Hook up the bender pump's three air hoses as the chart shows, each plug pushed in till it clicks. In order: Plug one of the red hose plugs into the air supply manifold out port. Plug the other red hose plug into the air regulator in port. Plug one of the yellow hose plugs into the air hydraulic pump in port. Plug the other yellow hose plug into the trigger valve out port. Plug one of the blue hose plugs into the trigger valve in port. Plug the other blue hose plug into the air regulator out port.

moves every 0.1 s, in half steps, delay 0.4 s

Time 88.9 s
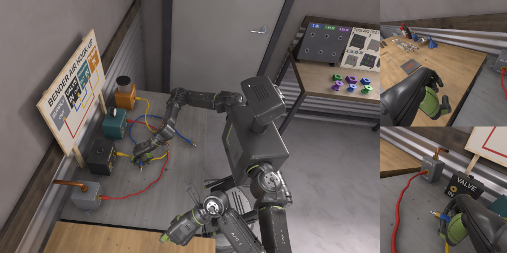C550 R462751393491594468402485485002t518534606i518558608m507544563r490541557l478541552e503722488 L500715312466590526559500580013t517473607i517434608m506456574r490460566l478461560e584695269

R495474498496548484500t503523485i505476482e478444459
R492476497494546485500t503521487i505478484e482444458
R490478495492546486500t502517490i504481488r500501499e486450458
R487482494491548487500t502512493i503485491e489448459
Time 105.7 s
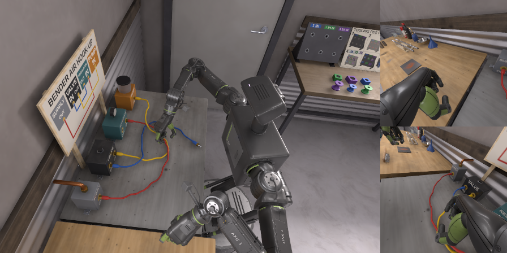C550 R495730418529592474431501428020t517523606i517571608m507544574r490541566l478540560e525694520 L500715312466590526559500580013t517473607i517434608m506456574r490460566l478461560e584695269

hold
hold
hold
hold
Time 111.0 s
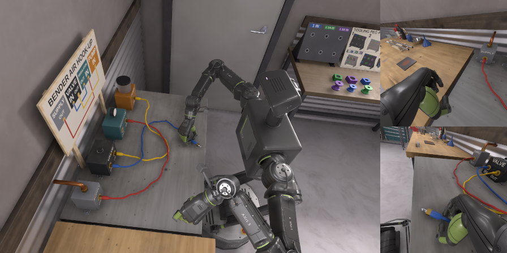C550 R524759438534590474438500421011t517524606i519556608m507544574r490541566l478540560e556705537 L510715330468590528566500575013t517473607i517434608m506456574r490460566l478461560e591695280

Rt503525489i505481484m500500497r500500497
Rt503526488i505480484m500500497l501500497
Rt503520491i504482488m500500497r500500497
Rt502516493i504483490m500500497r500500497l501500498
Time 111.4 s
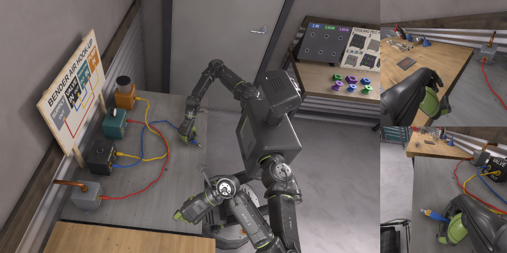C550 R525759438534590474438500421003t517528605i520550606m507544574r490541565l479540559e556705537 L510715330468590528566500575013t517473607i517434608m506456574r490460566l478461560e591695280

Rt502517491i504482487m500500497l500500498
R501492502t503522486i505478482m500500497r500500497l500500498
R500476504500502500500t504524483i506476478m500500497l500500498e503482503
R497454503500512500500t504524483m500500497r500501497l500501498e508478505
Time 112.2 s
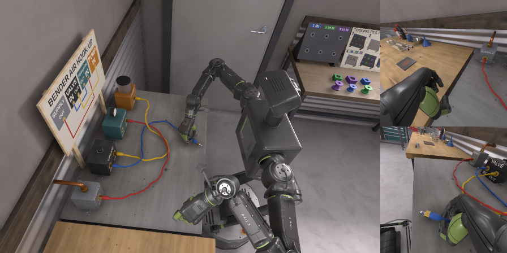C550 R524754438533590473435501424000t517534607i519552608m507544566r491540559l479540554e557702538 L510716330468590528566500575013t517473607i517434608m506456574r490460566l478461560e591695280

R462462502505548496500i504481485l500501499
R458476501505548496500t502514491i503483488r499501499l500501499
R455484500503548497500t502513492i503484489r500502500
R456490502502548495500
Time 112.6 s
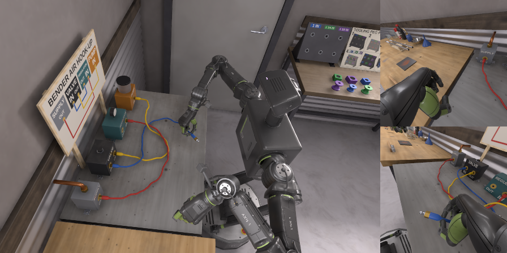C550 R520742438525591467416503445000t517534607i519552609m507544563r491541556l478541551e558699539 L510715330468590528566500575013t517473607i517434608m506456574r490460566l478461560e591695280

R458494503502548495500r500501500e461484472
R460496502502550495500e458484469
R460498501502550495500
R460498501502548495500
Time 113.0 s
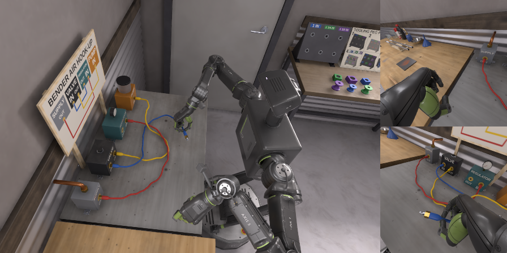C550 R509738438514591462402508483000t517534607i520552609m507545562r490543556l478542550e550696535 L510715330468590528566500575013t517473607i517434608m506456574r490460566l478461560e591695280

R460500502502548495500
R460498502502548495500
R462498502500548494500
R462498502500548494500
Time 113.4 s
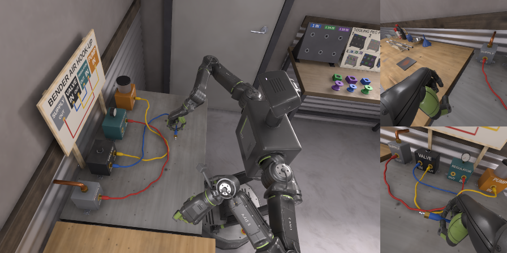C550 R500737438505592460402512516000t517534607i520551609m507545562r490543555l478542550e544694529 L510715330468590528566500575013t517473607i517434608m506456574r490460566l478461560e590695280

R462498502500546494500
R461498500498546494500
R460498501499548496500
R460498502499548496500
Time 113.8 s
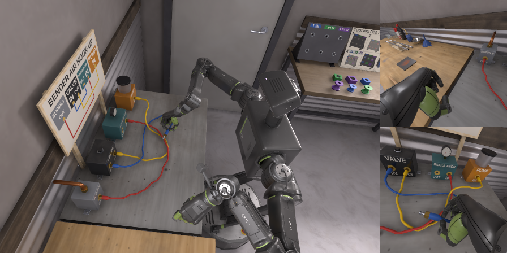C550 R489738439493592462418517554000t517534607i520551609m507545562r490543555l478542550e532693518 L510715330468590528566500575013t517473607i517434608m506456574r490460566l478461560e590695280

R460498502496548495500
R458498501496548495500
R455500500496548495500e477482451
R451504502497546497500e481474450
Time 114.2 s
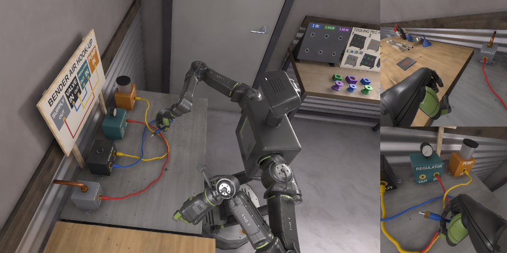C550 R481738438485592465439520577000t517534607i520551609m507545562r490543555l478542550e527692510 L510716330468590528566500575013t517473607i517434608m506456574r490460566l478461560e590695280

R449506502497546497500t502514491i503483488e480488448
R451514502495546498500t502513492i503484489e482494447
R452518504494542500500e486494452
R459528505496536500500t503516490i504482486
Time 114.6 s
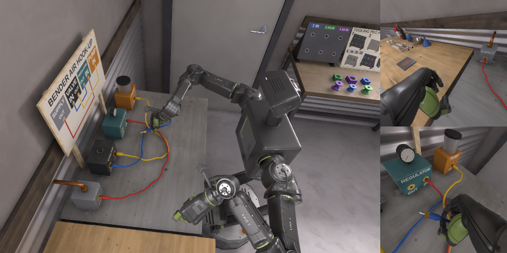C550 R468738439475592470476524594000t517534607i520551609m507545562r490543555l478542550e520689497 L510715330468590528566500575013t517473607i517434608m506456574r490460566l478461560e591695280

R467530504496530500500t503519488i505480484
R477532502497520499500t503521486i505478482
R486528503498510501500
R493518503t502516490i504482486r500500499
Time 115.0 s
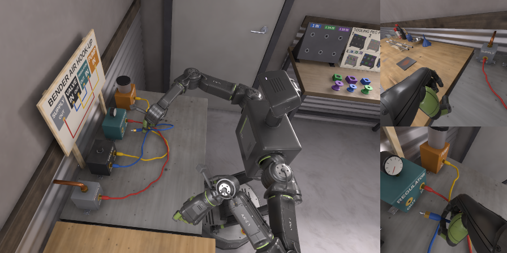C550 R457743439468592476508528596000t517534607i519551609m507545562r490543555l478542550e517689486 L510716330468590528566500575013t517473607i517434608m506456574r490460566l478461560e591695280

Rt502513492i503485489
hold
R503498501r500500501
hold
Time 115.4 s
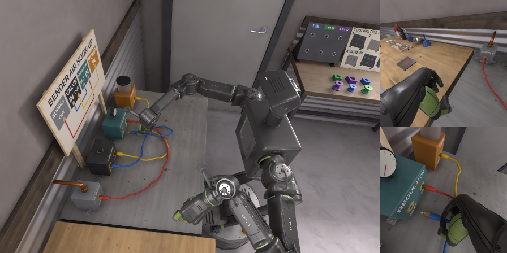C550 R453749439466592478518529594000t517534607i519551609m507545562r490543555l478542550e515693482 L510716330468590528566500575013t517473607i517434608m506456574r490460566l478461560e591695280

hold
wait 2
R503498503
hold
R503496503
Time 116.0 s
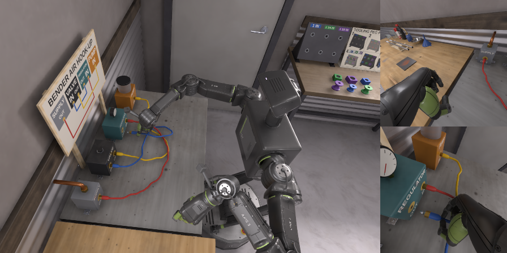C550 R453750439466591478517529594000t517534607i519551609m507545562r490543556l478542550e515693482 L510716330468590528566500575013t517473607i517434608m506456574r490460566l478461560e591695280

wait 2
R493492505507502502500
R485488506514502503500
R484486502512502504500
R486488503510502503500
R493492505504500500500
hold
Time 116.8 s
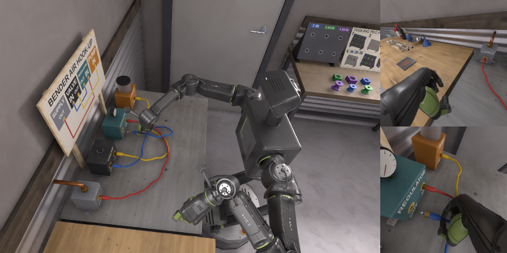C550 R452749440465592482518526595000t517534607i519551609m507545562r490543556l478542550e515692479 L510715330468590528566500575013t517473607i517434608m506456574r490460566l478461560e591695280

R501498504
hold
hold
hold
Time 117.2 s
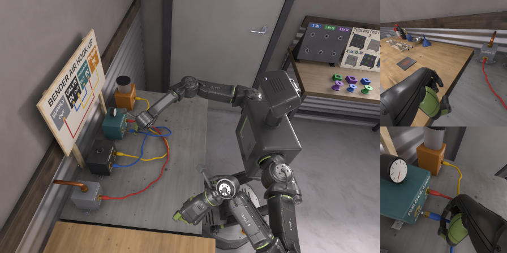C550 R449747440464592487518520596000t517534607i519551609m507545562r490543556l478542550e515692476 L510716329468590528566499575013t517473607i517434608m506456574r490460566l478461560e591695280

R494500502
R488500502
R486500503
R489500504
R491504504
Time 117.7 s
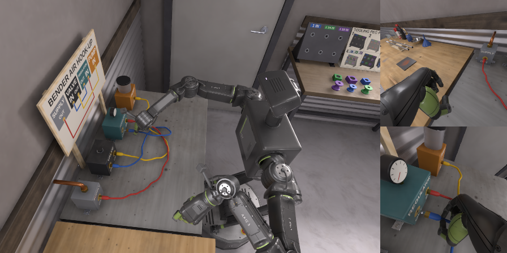C550 R449747440464592487518520596000t517534607i519551609m507545562r490543556l478542550e515692475 L510716330468590528566500575013t517473607i517434608m506456574r490460566l478461560e591695280

R493506505t502515491i503483488
Rt503517489i504481485
R496502506t503520487i505479483
R496500506t503522485i505477480
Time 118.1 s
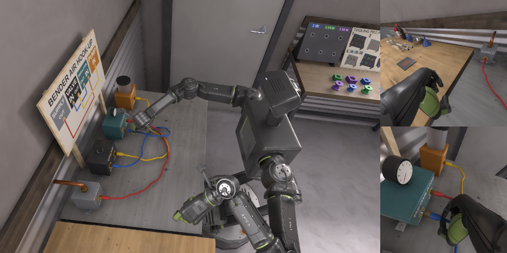C550 R446748440464593487518520596000t517534607i519551609m507545562r490543556l478542550e514692473 L510716330468590528566500575013t517473607i517434608m506456574r490460566l478461560e591695280

Rt504524483i506476478
Rt505526480i507474475
R491498505
R486498508500498500500
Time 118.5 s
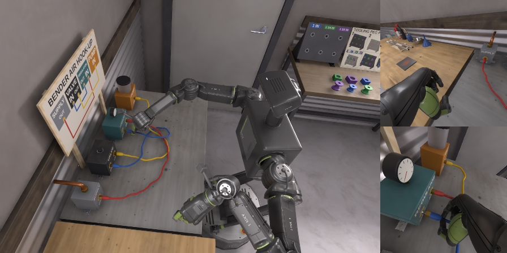C550 R446749440464592487518520596000t517534607i519551609m507545562r490543556l478542550e514693473 L510715330468590528566500575013t517473607i517434608m506456574r490460566l478461560e591695280

R486498508500496500500i507474476
R484496508
R482496509499498503500
R480498510
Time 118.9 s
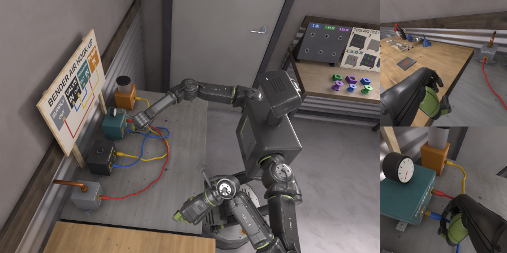C550 R445749440464592487518520596000t517534607i519552609m507545562r490543556l478542550e514693472 L510715330468590528566500575013t517473607i517434608m506456574r490460566l478461560e590695280

R478498511
R478500509500502500500
R479498508
R478498509
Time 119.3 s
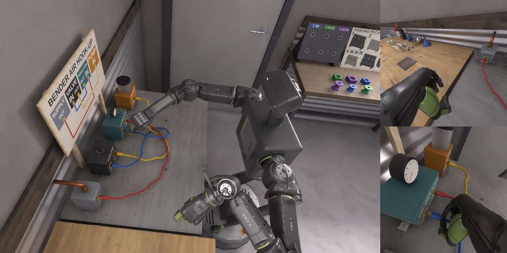C550 R444749440465592486515520597000t517535607i519552609m507545562r490543556l478542550e514693472 L511715330468590528566500575013t517473607i517434608m506456574r490460566l478461560e590695280

R476498509
hold
Rt505525481
hold
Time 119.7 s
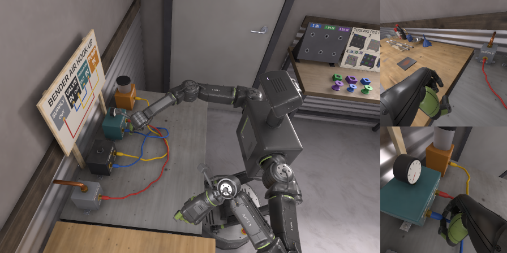C550 R443749440465593486515520597000t517535607i519552609m507545562r490543556l478542550e514694470 L511715330468590528566500575013t517473607i517434608m506456574r490460566l478461560e590695280

hold
R483496511t504522485i506476480m500500501l500499501
R489496511t502508495i502494493m500499505r500500503
R495498508t499489502i498518500m499498510r500498505l501497505
R497498508t498480502i496526501m499500508r500497509l501498508
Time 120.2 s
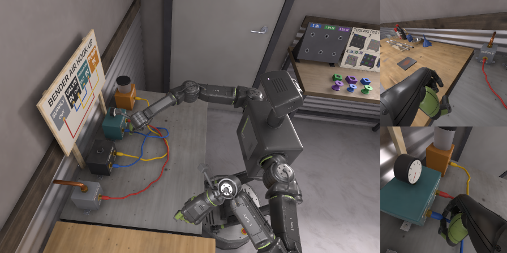C550 R443749440465593486514520597000t517536607i519553609m507545562r490543556l478542550e514694470 L511715330468590528566500575013t517473607i517434608m506456574r490460566l478461560e590695280

R498498507t499477502i495529501m500500506l501498507
R507494502t500485500i497515500m500500504
R514470503500498500500t501495500i500504500r500500502l500500502
R521448505503492501500t501500500
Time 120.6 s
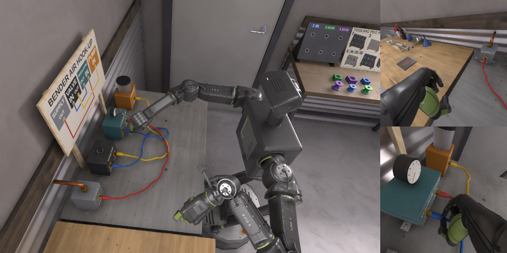C550 R442749441464592486514520597005t515532607i519559607m506543569r490542560l478540553e514693471 L510716330468590528566500575013t517473607i517434608m506456574r490460566l478461560e590695280

R537434503505476502500
R555432498510460503500t500501500i500499500
R564438499511450506500
R566446498512444508500
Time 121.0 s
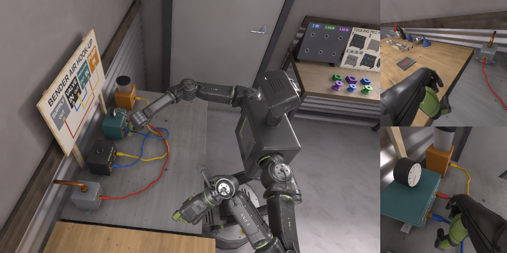C550 R443745442464592486514520597034t516513608i515581609m506543574r490540566l479539559e515690475 L510716330468590528566499575013t517473607i517434608m506456574r490460566l478461560e591695280

R565452496512444508500
R565456496510446509500
R566456498508448510500
R566456498505454509500
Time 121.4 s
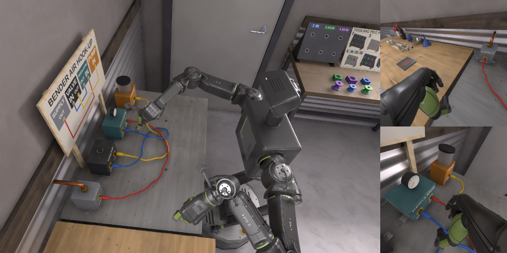C550 R453733441465592482487514598032t516514608i516580609m506543574r490540566l478539560e518682486 L510715330468590528566500575013t517473607i517434608m506456574r490460566l478461560e591695280

R561460498505468507500
R551468498501482504500
R530480499500492500500
hold
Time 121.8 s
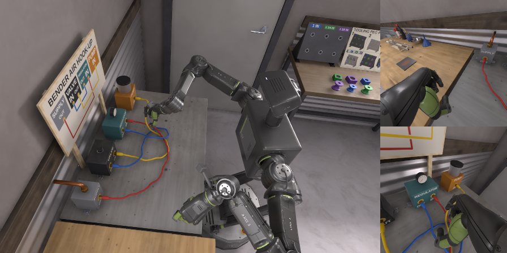C550 R469722440467591474444503583032t516514608i516579609m506543574r490540566l478539560e527675505 L510716330468590528566499575013t517473607i517434608m506456574r490460566l478461560e591695280

R501498502500500500500
hold
hold
hold
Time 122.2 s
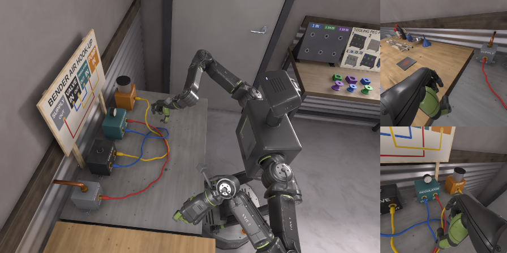C550 R478716439468591472434500575032t516514608i516579609m506543574r490540566l478539560e530673508 L510715330468590528566500575013t517473607i517434608m506456574r490460566l478461560e591695280

hold
hold
hold
hold
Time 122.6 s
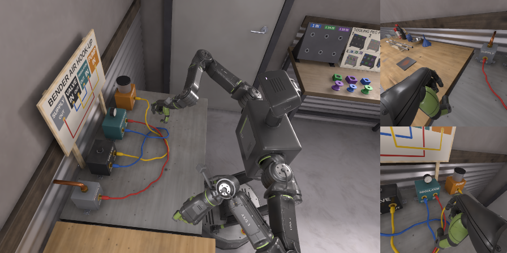C550 R478716439468591472434500575032t516514608i516579609m506543574r490540566l478539560e530673508 L510716330468590528566499575013t517473607i517434608m506456574r490460566l478461560e591695280

hold
hold
hold
hold
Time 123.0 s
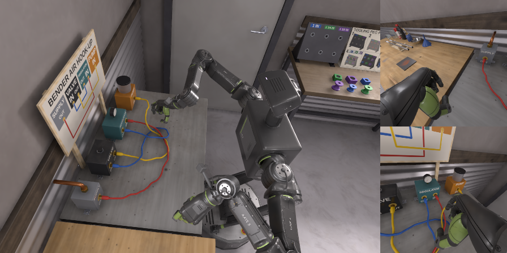C550 R478716439468591472434500575032t516514608i516579609m506543574r490540566l478539560e530673508 L510716330468590528566500575013t517473607i517434608m506456574r490460566l478461560e591695280

hold
hold
hold
hold
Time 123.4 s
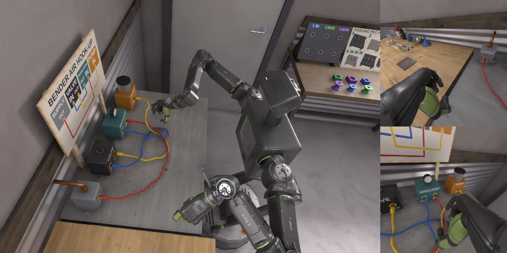C550 R478716439468591472434500575032t516514608i516579609m506543574r490540566l478539560e530673508 L510716330468590528566500575013t517473607i517434608m506456574r490460566l478461560e591695280

done
